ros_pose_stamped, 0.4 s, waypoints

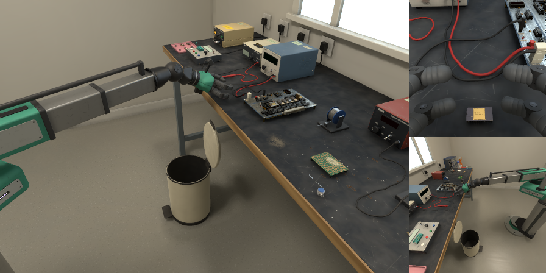R 528 883 905, 63 64 -45, 71 -70 0, 45, tips 18 -31 130, 18 31 131, -18 31 131, -18 -31 131. Camera 883 -155 1429, -33 75 -57, 92 39 -3
pose: {position: {x: 0.5280, y: 0.8831, z: 0.9046}, orientation: {x: -0.785, y: -0.326, z: -0.486, w: 0.203}}
gripper: {position: 0.0455}
thumb: {thumb_x: 0.0184, thumb_y: -0.0307, thumb_z: 0.1304}
index: {index_x: 0.0184, index_y: 0.0308, index_z: 0.1307}
middle: {middle_x: -0.0184, middle_y: 0.0308, middle_z: 0.1307}
ring: {ring_x: -0.0184, ring_y: -0.0306, ring_z: 0.1306}

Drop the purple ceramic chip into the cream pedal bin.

pose: {position: {x: 0.5290, y: 0.8845, z: 0.8774}, orientation: {x: -0.814, y: -0.340, z: -0.436, w: 0.179}}
thumb: {thumb_x: 0.0184, thumb_y: -0.0307, thumb_z: 0.1305}
index: {index_x: 0.0184, index_y: 0.0308, index_z: 0.1302}
middle: {middle_x: -0.0184, middle_y: 0.0308, middle_z: 0.1302}
ring: {ring_x: -0.0184, ring_y: -0.0307, ring_z: 0.1305}
